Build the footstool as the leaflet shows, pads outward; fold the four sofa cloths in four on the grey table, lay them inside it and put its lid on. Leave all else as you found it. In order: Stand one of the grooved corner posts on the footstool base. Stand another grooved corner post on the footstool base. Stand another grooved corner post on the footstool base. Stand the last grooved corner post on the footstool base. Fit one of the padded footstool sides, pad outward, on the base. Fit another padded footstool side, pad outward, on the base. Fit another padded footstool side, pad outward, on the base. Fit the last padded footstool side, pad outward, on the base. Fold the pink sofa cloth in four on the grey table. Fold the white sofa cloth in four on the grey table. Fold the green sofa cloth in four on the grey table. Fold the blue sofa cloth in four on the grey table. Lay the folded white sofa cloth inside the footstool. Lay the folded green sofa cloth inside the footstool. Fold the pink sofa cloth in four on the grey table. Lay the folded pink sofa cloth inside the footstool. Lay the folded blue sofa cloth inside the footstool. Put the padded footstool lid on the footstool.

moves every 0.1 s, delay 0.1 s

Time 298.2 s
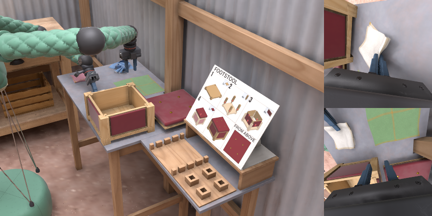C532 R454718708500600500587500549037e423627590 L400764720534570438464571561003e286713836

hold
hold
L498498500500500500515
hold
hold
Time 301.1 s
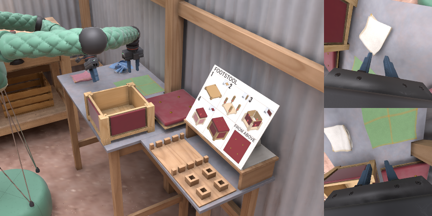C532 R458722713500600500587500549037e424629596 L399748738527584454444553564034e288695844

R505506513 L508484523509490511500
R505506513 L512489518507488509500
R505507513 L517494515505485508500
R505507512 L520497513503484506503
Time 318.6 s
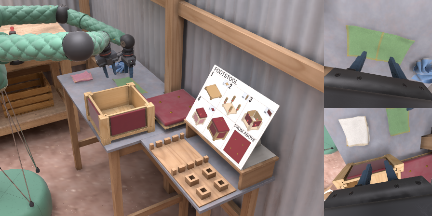C532 R428719693515598509586483548036e415623569 L446748754500600500452500588063e336671814

L498510500
L498519500500500499500
L498525500
L497528500
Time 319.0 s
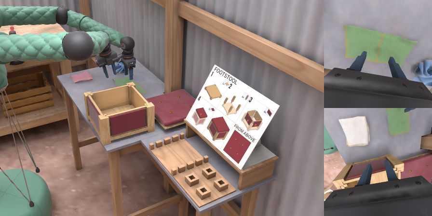C532 R428719693515598509586483548036e415623569 L446755754500600500452500588063e336675813

L498527500
L498520500
L498514500
L498506500
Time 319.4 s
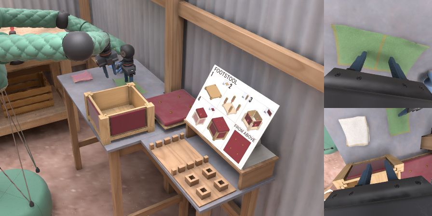C532 R428719693515598509586483548036e415623569 L446766754500600500452500588063e336680812

hold
hold
R499498500 L499499500
L499501500
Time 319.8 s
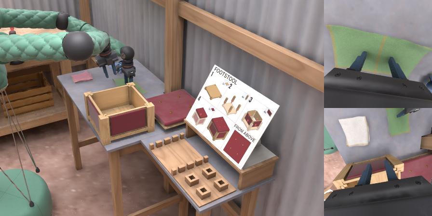C532 R428719693515598509586483548036e415623569 L446767754500600500452500588063e336680812

L499504500
L499505501
L499506501
L498507501
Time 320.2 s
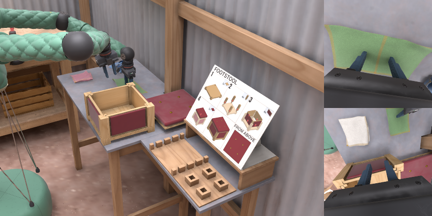C532 R428718693515598509586483548036e415623569 L446768754500600500452500588064e336681811

L499508501
L499509501
hold
L498510501
L498510501500500500494
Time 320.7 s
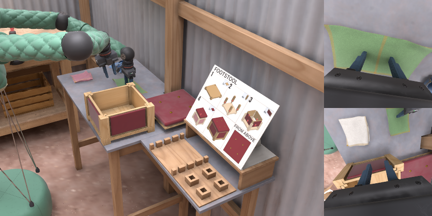C532 R428718693515598509586483548036e415623569 L446768754500600500452500588064e336681811

L498509501
hold
L498509500
L498509500500500499495
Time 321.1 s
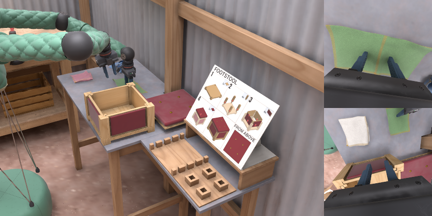C532 R428719693515598509586483548036e415623569 L446768754500600500452500588058e337681811

hold
L498509501500500500494
hold
L498508500500500500494
